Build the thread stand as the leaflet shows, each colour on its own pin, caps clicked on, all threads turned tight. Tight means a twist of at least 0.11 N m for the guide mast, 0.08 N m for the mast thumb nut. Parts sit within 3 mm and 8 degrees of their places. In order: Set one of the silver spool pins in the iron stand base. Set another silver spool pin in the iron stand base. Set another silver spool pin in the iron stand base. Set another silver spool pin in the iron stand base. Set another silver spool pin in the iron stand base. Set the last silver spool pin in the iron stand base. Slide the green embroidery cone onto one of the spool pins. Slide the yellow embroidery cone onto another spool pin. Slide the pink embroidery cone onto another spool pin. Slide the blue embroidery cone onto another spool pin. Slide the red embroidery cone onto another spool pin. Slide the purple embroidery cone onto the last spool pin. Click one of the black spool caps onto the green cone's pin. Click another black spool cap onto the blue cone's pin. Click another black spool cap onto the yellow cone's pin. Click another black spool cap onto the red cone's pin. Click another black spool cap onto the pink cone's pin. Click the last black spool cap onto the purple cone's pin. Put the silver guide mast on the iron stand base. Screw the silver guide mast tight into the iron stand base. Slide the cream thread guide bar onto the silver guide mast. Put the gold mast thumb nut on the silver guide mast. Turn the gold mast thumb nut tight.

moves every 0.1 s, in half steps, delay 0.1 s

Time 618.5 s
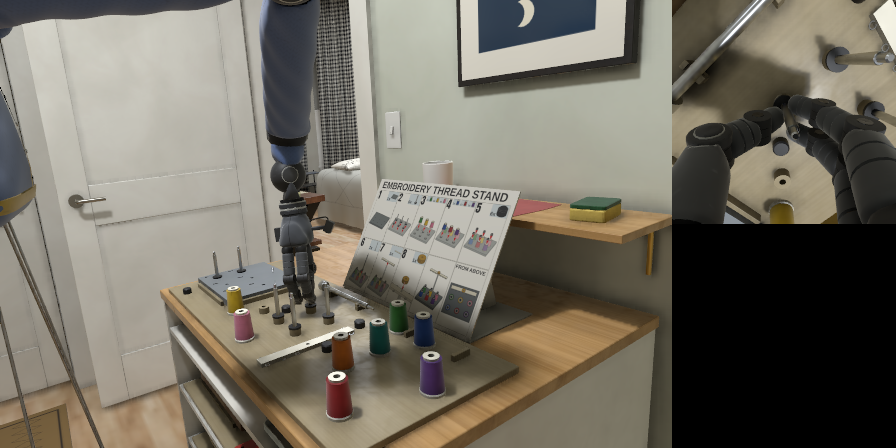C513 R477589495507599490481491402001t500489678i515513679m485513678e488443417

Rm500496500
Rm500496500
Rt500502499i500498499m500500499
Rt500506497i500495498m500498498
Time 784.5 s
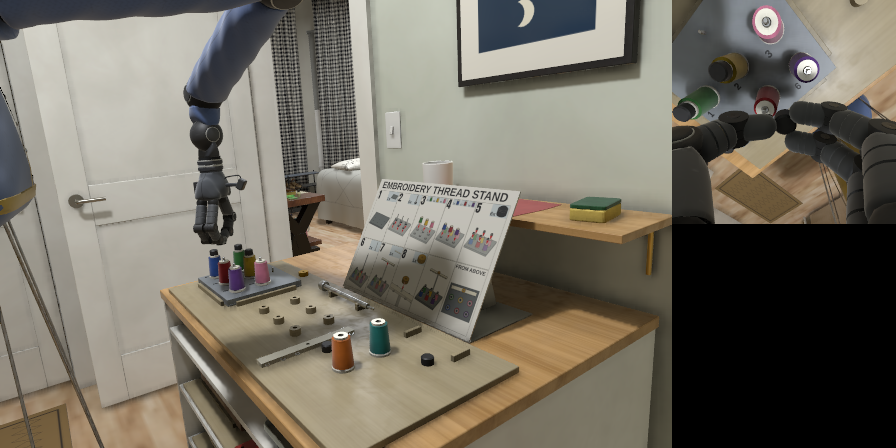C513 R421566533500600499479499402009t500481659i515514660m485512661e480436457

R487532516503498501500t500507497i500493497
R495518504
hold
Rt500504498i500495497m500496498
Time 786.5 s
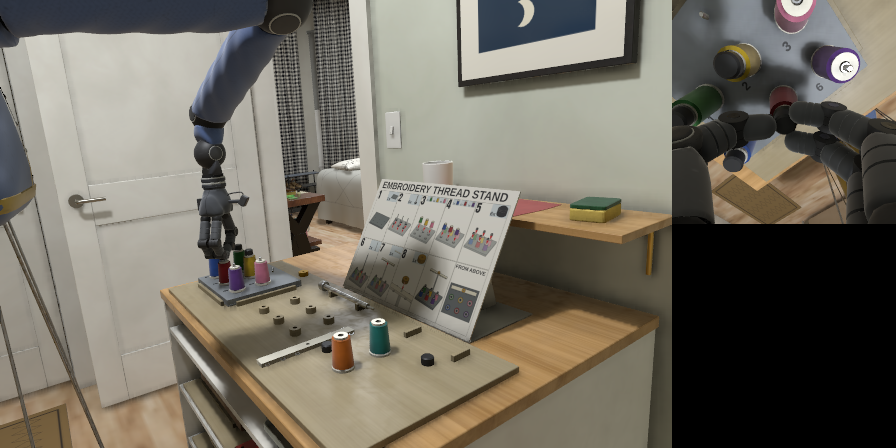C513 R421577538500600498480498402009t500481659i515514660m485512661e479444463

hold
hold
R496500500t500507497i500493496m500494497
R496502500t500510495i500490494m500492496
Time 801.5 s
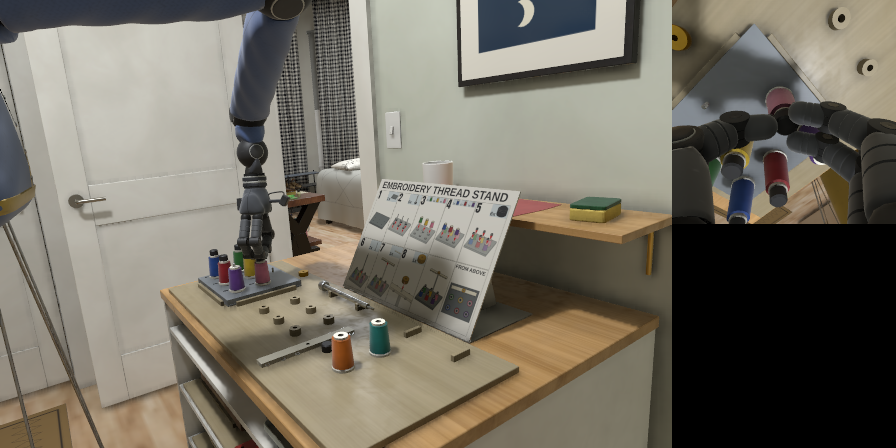C513 R446578532499599489481489403008t500482658i515513659m485514660e481440455

hold
R497506499t500508496i500493497m500493497
R497500499t500500501i500499500m500499500
Rt500498500i500501500m500501500
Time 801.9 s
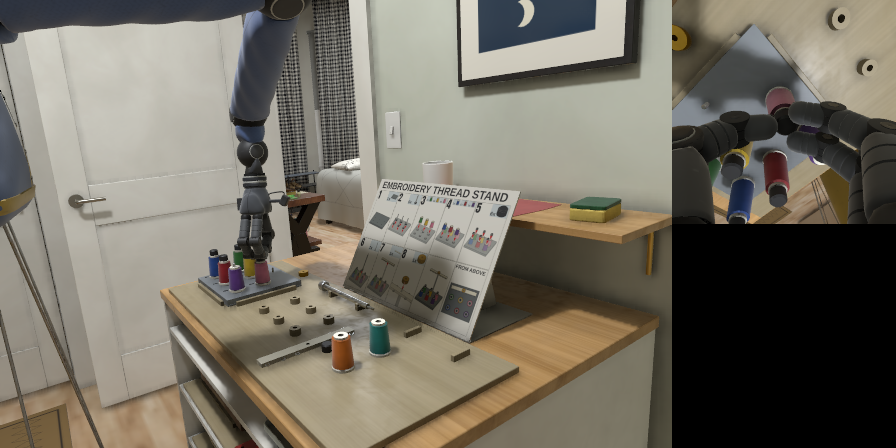C513 R446578532499599489481489403008t500482658i515513660m485514660e481440454

Rt500497500i500503500m500503500
R496500500t500496500i500504500m500504500
Rt500492500i500510500m500510500
Rt500489501i500515500m500514500
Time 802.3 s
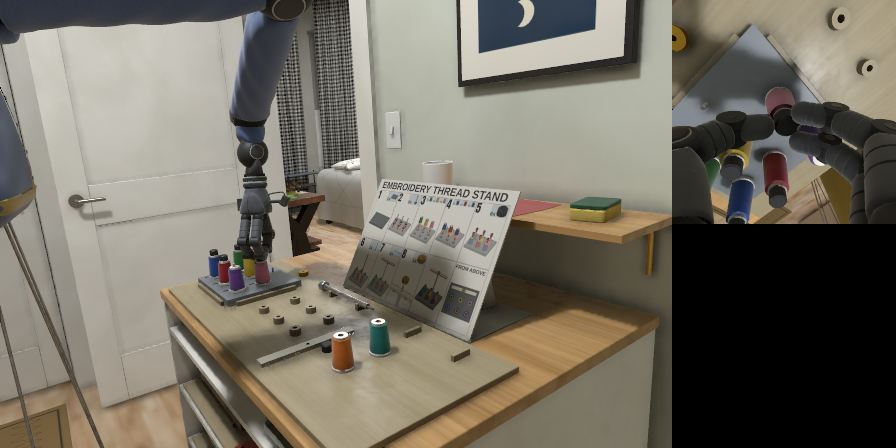C513 R446578532498599489481489403015t500479658i515516660m485517660e481440454

Rt500493501i500511500m500510500
Rt500497500i500505500m500505500
hold
R498494501t500503499i500497500m500497500
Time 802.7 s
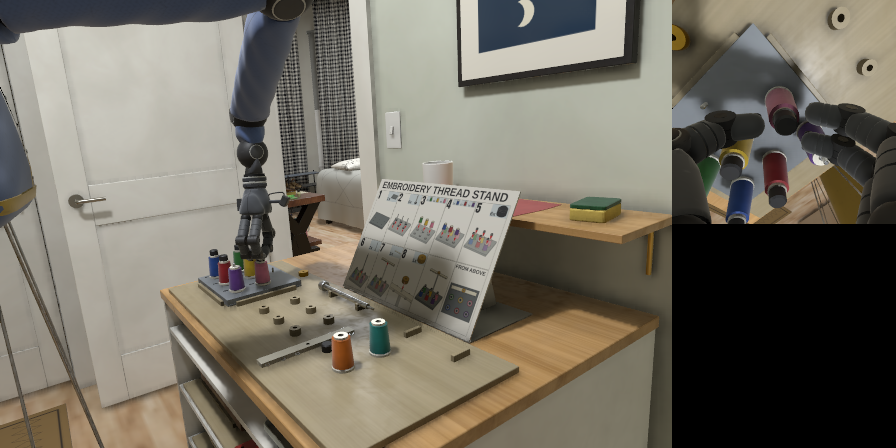C513 R446578532499599489481489403035t500471659i515528660m485528660e481440454

R499476498t500505500i500499500m500499500
R503458490500502500500t500503500i500497500m500497500
R516458464502508499500t500502500i500499500m500499500
R532470434502512499500t500503498i500497499m500498499
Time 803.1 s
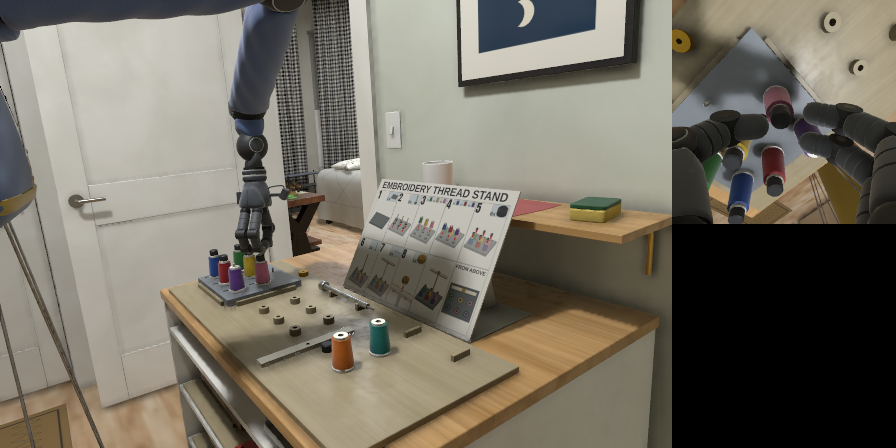C513 R447573531499599489480489403029t500475658i515526660m485526660e482437452

R545484411502514499500t500506497i500496498m500496498e522486397
R546494404502516499500t500499500i500499500m500499500e518490394
R544500405502516499500t500497502i500501501m500500501
R545500407502518499500
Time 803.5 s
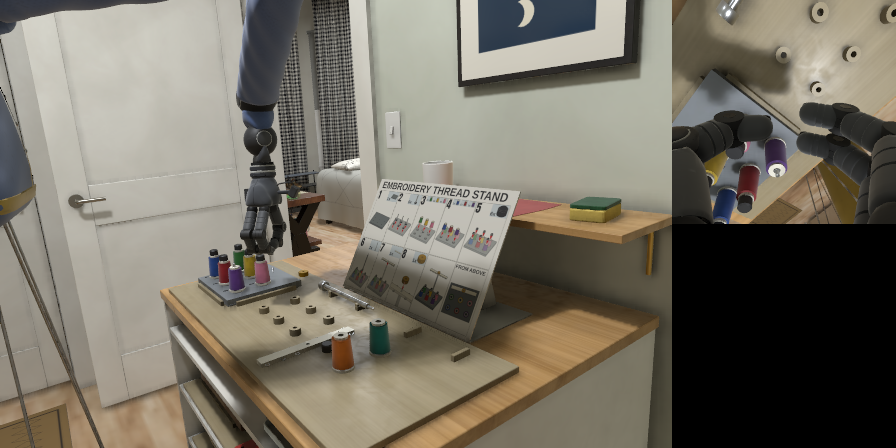C513 R456570512498600491469491405023t500477657i515523659m485523659e486433433

R545504407502518499500
R544504405503518497500e501502383
R544506405503518497500e495502390
R547506406503520497500e491508385
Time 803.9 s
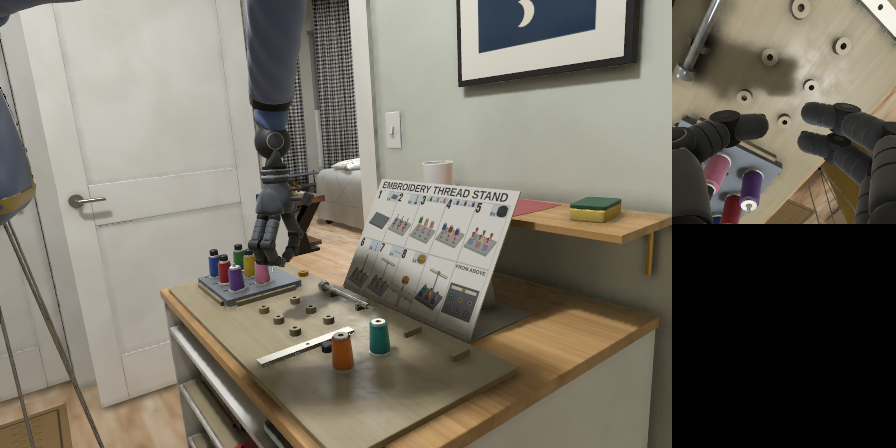C513 R466571493499600494457494410028t500474659i515524660m485524660e487433409

R545510407502520499500e488514387
R545512407502518499500e483514393
R545516407504518499500e479512397
R544520410503518497500
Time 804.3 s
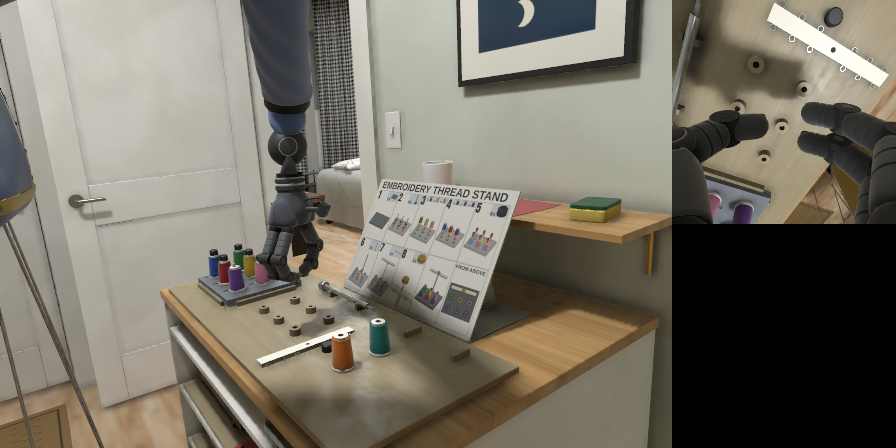C513 R477574473498600496445496416028t500474659i515525660m485524660e485435385

R542528410503518497500
R540536416502516499500e471548406
R535548424502514499500
R530558439501512497500e478556438
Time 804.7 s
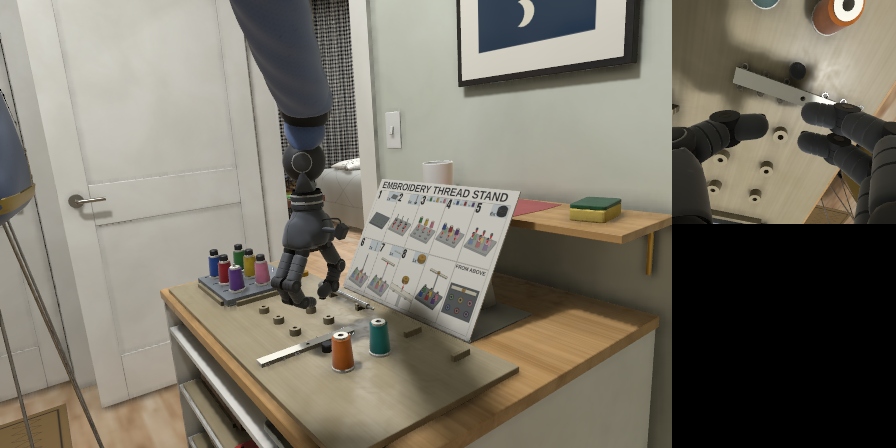C513 R486581455499600499435498424028t500474659i515525660m485524660e480440365

R519558460501510497500e485546463
R508550482501508497500e494534485
R501526497
R496508501
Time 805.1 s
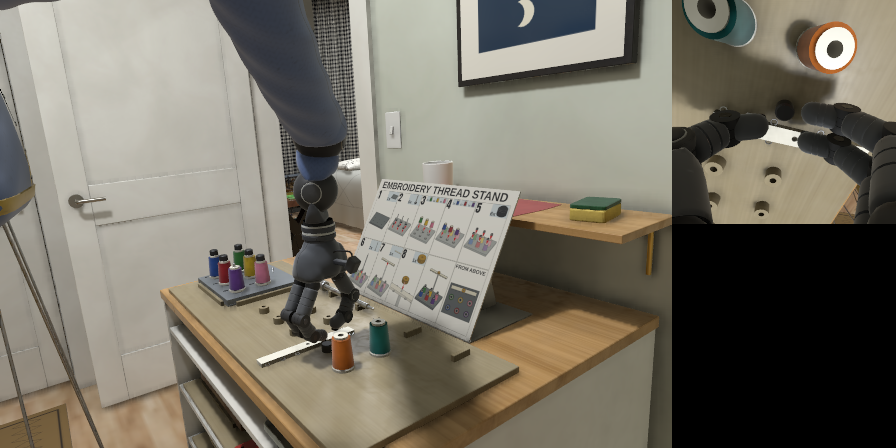C513 R490593447500600500430500428028t500474659i515525660m485524660e477449357

hold
hold
R498510501
R500524500
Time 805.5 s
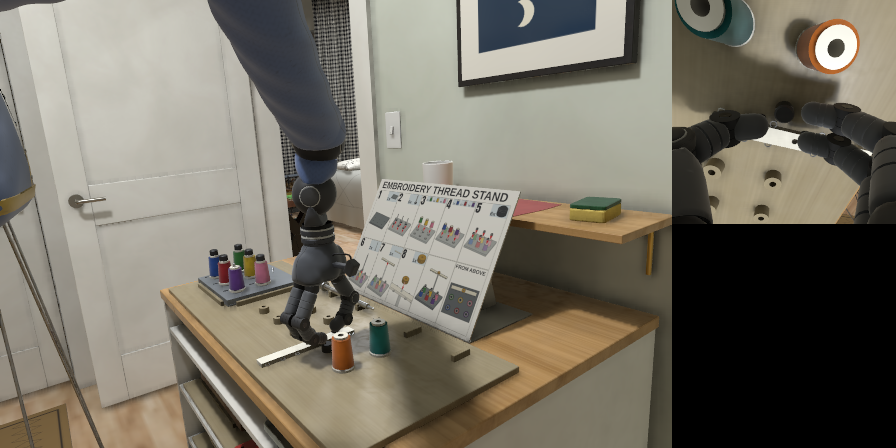C513 R490593447500600500430500428028t500474659i515525660m485524660e477449357

R500528500
R498520501
R496510501
hold
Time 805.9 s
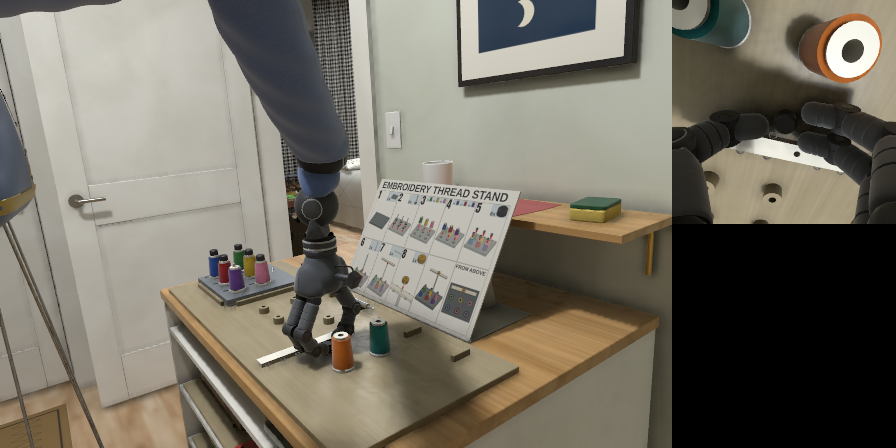C513 R490599447500600500430500428028t500474659i515525660m485524660e477452358

hold
Rt500505500i500496500m500496500
Rt500506500i500495500m500495500
Ri500495500
R498498501t500503500i500495500m500495500
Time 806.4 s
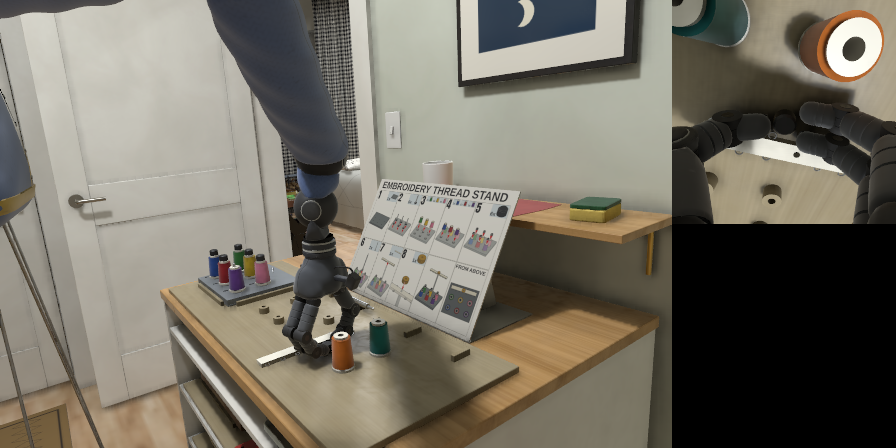C513 R490599447500600500430500428022t500478659i515522660m485522660e477453358

Rt500502500i500495500m500495500
Rt500502500i500495500m500495500
R498496501t500503500i500495500m500495500
Rt500499500i500498500m500499500
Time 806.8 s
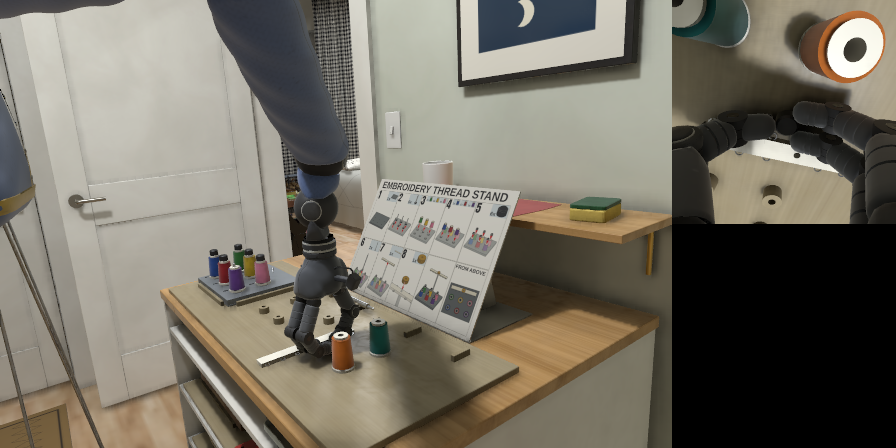C513 R490599447500600500430500428013t500481659i515517660m485516660e477453358

Rt500501498i500499499m500499499
Rt500504497i500497498m500497498
R498494501t500507496i500496497m500496497
R496476501500498500500t500506497m500496498
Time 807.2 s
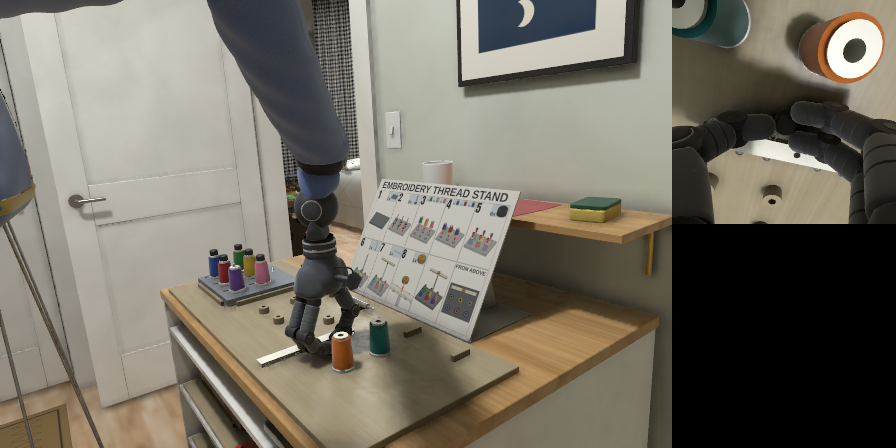C513 R490599447500600500430500428012t500481658i515515660m485515660e477453358

R495454504t500506498i500495498m500495498
R485428517500494500500
R472414533500488500500
R458414551500486500500i500494498m500494498e510454526
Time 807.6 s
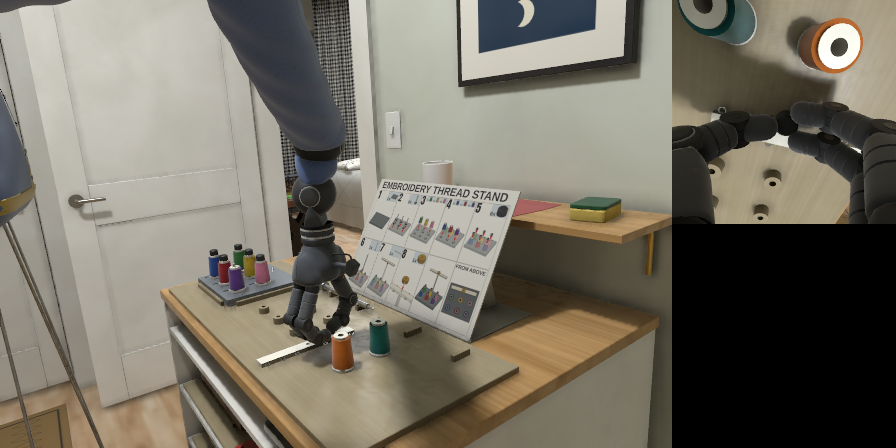C513 R489591448500600500432500427010t500483658i515515660m485515660e476449356

R447426566498484501500
R438442576498484501500
R432454583498482501500
R430462584499482503500e524486578
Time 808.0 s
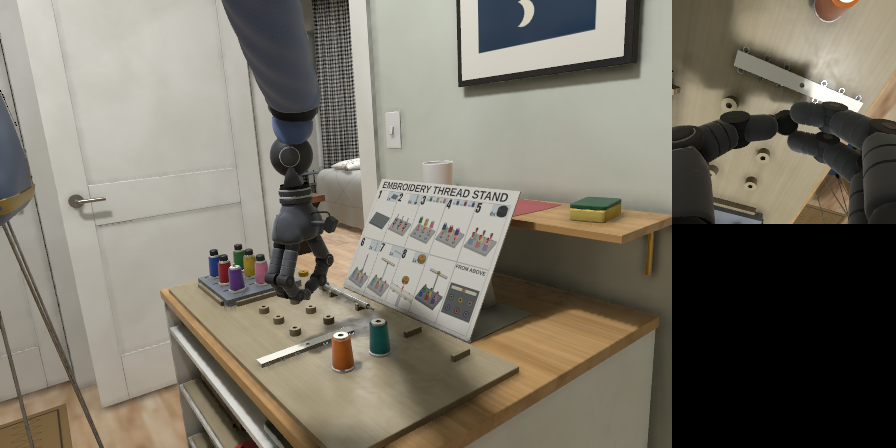C513 R479576461501600500440501420009t500483658i515515660m485514660e480441365

R429468586501482502500e523484592
R427476587500482500500
R425480588500480500500
R425484588501480502500
